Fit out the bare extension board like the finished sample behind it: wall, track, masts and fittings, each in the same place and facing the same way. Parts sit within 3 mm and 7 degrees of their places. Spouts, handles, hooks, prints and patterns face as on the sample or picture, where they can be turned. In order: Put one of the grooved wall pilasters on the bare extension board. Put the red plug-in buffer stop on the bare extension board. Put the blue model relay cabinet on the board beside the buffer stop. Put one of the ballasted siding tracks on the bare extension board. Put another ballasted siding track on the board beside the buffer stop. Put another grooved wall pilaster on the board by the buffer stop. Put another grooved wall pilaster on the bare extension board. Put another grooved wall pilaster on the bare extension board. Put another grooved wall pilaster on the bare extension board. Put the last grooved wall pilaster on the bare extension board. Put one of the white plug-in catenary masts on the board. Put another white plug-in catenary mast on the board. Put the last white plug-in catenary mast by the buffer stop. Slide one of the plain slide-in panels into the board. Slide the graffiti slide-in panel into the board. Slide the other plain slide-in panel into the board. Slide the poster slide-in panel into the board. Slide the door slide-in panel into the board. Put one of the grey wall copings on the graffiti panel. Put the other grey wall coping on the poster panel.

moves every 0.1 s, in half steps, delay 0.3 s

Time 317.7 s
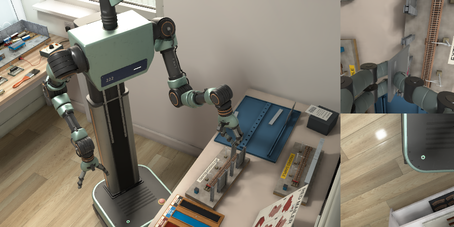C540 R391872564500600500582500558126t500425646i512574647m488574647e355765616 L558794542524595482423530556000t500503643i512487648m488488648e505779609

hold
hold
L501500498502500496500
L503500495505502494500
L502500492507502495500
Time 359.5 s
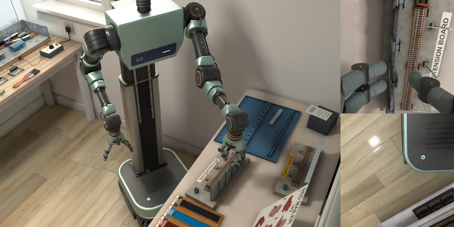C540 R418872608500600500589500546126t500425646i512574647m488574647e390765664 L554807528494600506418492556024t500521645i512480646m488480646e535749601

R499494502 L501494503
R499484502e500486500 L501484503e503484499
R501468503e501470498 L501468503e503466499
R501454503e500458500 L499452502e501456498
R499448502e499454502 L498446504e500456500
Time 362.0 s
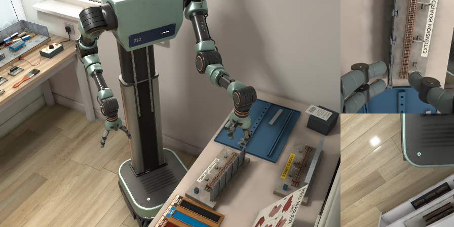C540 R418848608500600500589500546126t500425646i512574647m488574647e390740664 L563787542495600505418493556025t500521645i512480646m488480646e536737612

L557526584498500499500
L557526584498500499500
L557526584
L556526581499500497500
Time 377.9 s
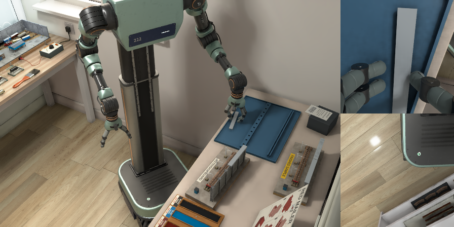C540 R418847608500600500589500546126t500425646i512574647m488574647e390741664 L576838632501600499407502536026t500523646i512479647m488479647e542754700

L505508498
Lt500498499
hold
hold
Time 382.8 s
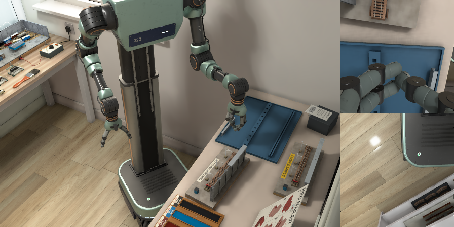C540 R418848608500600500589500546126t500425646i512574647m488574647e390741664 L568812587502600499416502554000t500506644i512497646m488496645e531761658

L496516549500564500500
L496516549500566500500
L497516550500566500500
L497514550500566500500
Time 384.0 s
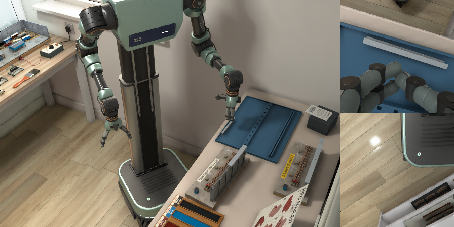C540 R418847608500600500589500546126t500425646i512574647m488574647e390741664 L566823618500600499539501592000t500506645i512497646m488496646e534759691

L499500502500502500500
hold
hold
Lt500502501i500498501m500498501
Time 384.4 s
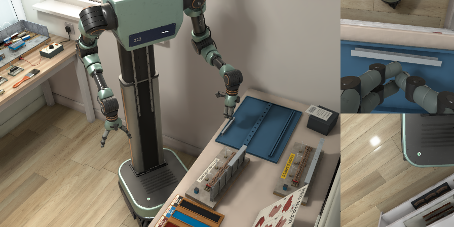C540 R418847608500600500589500546126t500425646i512574647m488574647e390741664 L566823620500600500548500588000t500506645i512497646m488496646e535758692

Lt500524506i500481505m500480505
Lt500560502i500442503m500440503
Lt500580488i500417490m500420491
Lt500568479i500426481m500428481
Lt500542479i500452479m500454479
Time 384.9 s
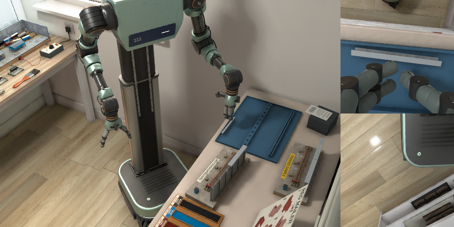C540 R418847608500600500589500546126t500425646i512574647m488574647e390741664 L566823620500600500548500588036t500529651i512477652m488475652e535758693

Lt500521485i500477486m500476485
Li500489491m500488491
hold
hold
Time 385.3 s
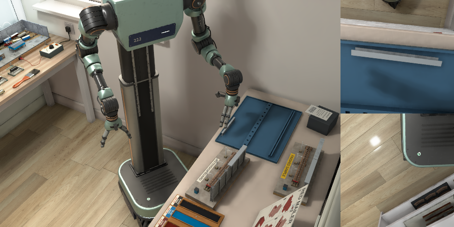C540 R418847608500600500589500546126t500425646i512574647m488574647e390741664 L566823620500600500548500588126t500596632i512405635m488406635e535758693

L500514500t500493506i500507504m500508505
L500528500t500488510i500513508m500513508
L500538500t500488510i500513508m500513508
L501540498t500493505i500505502m500504502
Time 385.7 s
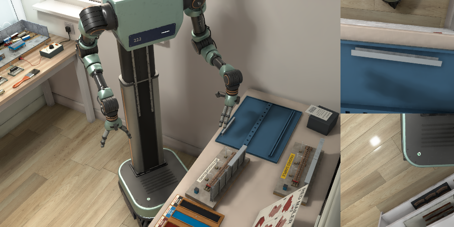C540 R418847608500600500589500546126t500425646i512574647m488574647e390741664 L566824620500600499548501588126t500602626i512399630m488398629e535758693

L501542498t500496503i500504502m500504503
L500540500t500497502m500503502
L499532502t500498501i500501501
L500524500t500498501i500499500m500502501
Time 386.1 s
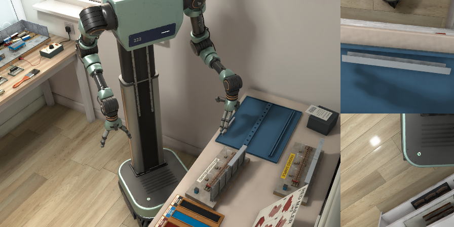C540 R418847608500600500589500546126t500425646i512574647m488574647e390741664 L566832620500600500548500588126t500590636i512412637m488410636e533759691

L500520500t500495503i500502501m500504502
L498518499t500501499i500499499m500501500
L498510499t500498501i500502501m500502501
Lt500503499i500500501m500498500
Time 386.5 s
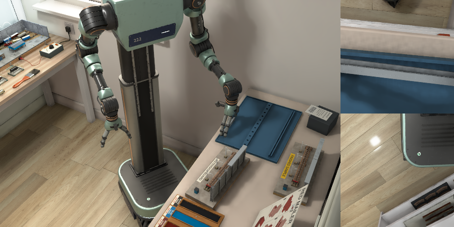C540 R418847608500600500589500546126t500425646i512574647m488574647e390741664 L567839620500600500548500588126t500587638i512412638m488414639e532760688

Lm500498500
Lt500502499
L499500502t500495503i500503502m500505503
L500500500t500491505i500512507m500508504
L503500499t500489507m500507504
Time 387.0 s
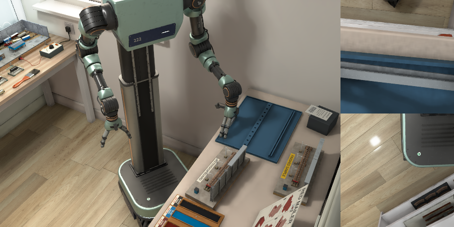C540 R418847608500600500589500546126t500425646i512574647m488574647e390741664 L566841620500600499548501588126t500588638i512413639m488413639e531760687

Lt500496502i500505503m500505503
Lt500502499i500498499m500503503
Li500499499m500504502
Lt500499500i500502501m500501500
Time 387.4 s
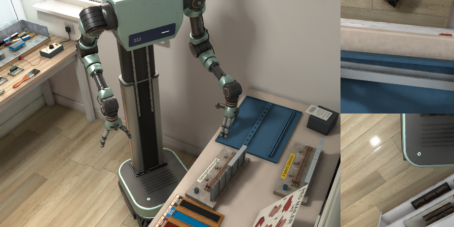C540 R418847608500600500589500546126t500425646i512574647m488574647e390741664 L567841619500600500548500588126t500582641i512418642m488420643e532760687

Lt500495502i500506503m500503501
Lt500493503i500507503m500505502
Lm500506503
Li500506503
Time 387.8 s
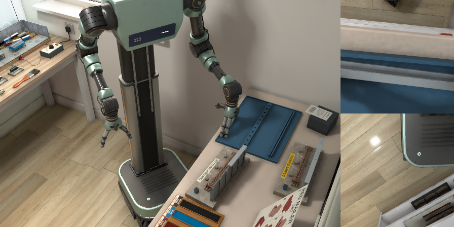C540 R418847608500600500589500546126t500425646i512574647m488574647e390741664 L567841619500600499548501588126t500583641i512418642m488420643e532760687

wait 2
L499496502
L499488502
L500480500i500507503m500502500
L503474495
L515474487
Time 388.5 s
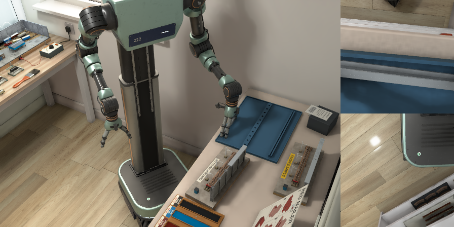C540 R418847608500600500589500546126t500425646i512574647m488574647e390741664 L567840620500600499548501588126t500581641i512418642m488423645e532760688

L529476478498502499500
L528484480494502490500
L518490487485500477500
L504496496475498461500
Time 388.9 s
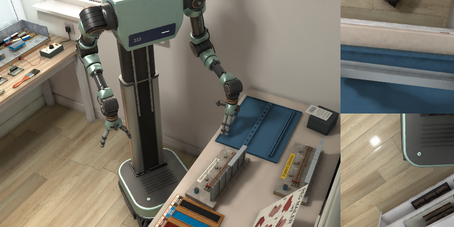C540 R418847608500600500589500546126t500425646i512574647m488574647e390741664 L568836619500600499548501588126t500581641i512419642m488425645e533759688

L496498503469500451500
L493498505468500448500
L494500504469500451500
L495502502469500454500
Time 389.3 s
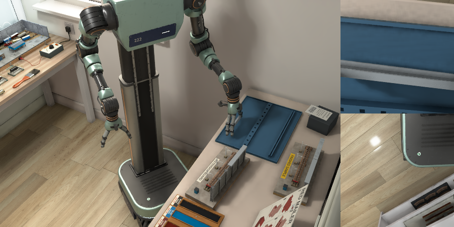C540 R418847608500600500589500546126t500425646i512574647m488574647e390741664 L573834615516598489548502588126t500581641i512419642m488425645e530759691

L496504503474500458500
L495504502478500467500
L495502502483500476500
L496502503487500478500
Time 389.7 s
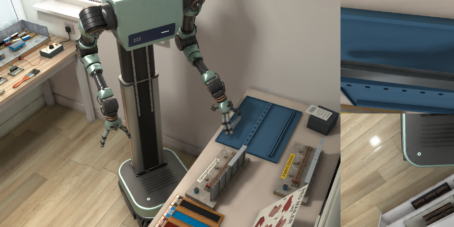C540 R418847608500600500589500546126t500425646i512574647m488574647e390741664 L573834616552578466549505587126t500581641i512419642m488425645e508755700

L499502502487500478500
L499502502486500479500
L499502502487500480500
L500504500488500479500
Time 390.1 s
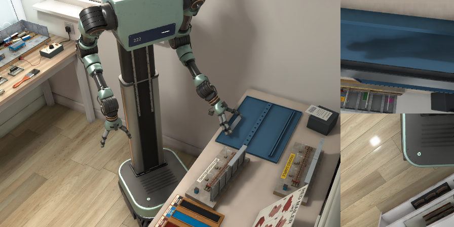C540 R418847608500600500589500546126t500425646i512574647m488574647e390741664 L572834616564564458550506586126t500581641i512419642m488425645e504754700

L500504500487500478500
L498502499486500479500
L498506499488500483500
L499512497491500487500
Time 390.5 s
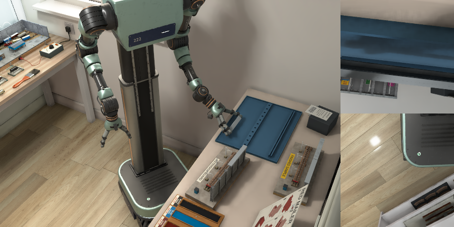C540 R418847608500600500589500546126t500425646i512574647m488574647e390741664 L572835616573550453551506586126t500581641i512419642m488425645e502755698

L499514497493500492500
L500516500497500496500
L500512500
hold
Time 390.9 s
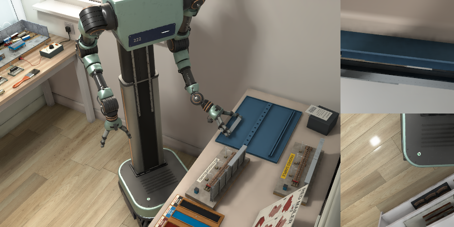C540 R418847608500600500589500546126t500425646i512574647m488574647e390741664 L572837616578535449552507585126t500581641i512419642m488425645e504757693

L501500498
hold
hold
hold
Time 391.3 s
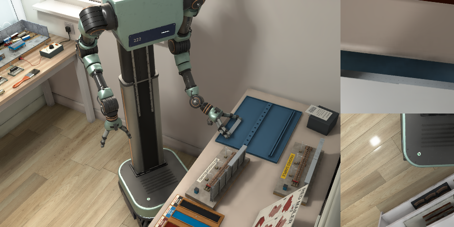C540 R418847608500600500589500546126t500425646i512574647m488574647e390741664 L571839616579534449552507585126t500581641i512419642m488425645e504757692

hold
L503500499
hold
L500500500
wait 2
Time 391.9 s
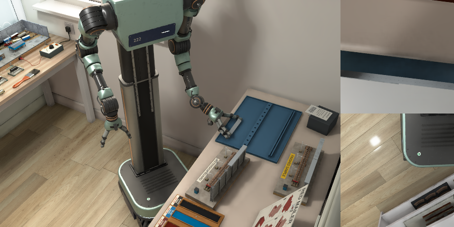C540 R418847608500600500589500546126t500425646i512574647m488574647e390741664 L572839616579534449552507585126t500581641i512419642m488425645e505758691

Lt500498501i500504502
Lt500499500i500501500
Lt500501499i500499499m500499500
Lt500502499i500498499m500497500
Lt500504498i500497498m500496499
Lt500506497i500495497m500494497
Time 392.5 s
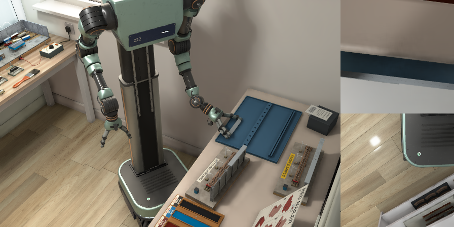C540 R418847608500600500589500546126t500425646i512574647m488574647e390741664 L572839616579534449552507585126t500582641i512418642m488425645e505758691

Lt500505497i500494496m500489493
Lt500503498i500498498m500491494
hold
Lm500499499
